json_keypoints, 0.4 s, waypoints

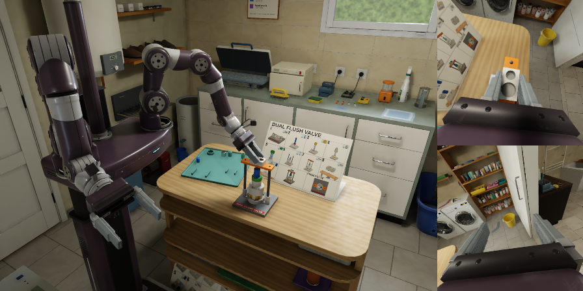R 446 -335 1277, 94 -16 -31, -20 -98 -10, 94. L 410 411 1072, 72 -2 -70, -2 -100 0, 35. Base. Camera 874 -706 1746, -45 77 -45, 86 50 -1
{"right": {"points": [333.4, -315.4, 1313.8, 457.3, -279.1, 1282.4, 434.6, -390.2, 1271.3]}, "left": {"points": [324.0, 412.6, 1155.0, 409.6, 383.1, 1071.4, 410.9, 438.3, 1071.6]}, "base": [0.0, 0.0, 0.000]}

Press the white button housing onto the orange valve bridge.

{"right": {"points": [334.4, -314.2, 1314.0, 458.2, -278.0, 1282.3, 435.5, -389.2, 1271.4]}, "left": {"points": [323.5, 411.8, 1153.4, 409.1, 400.4, 1069.5, 409.4, 420.7, 1069.5]}, "base": [0.5, -0.1, 0.000]}
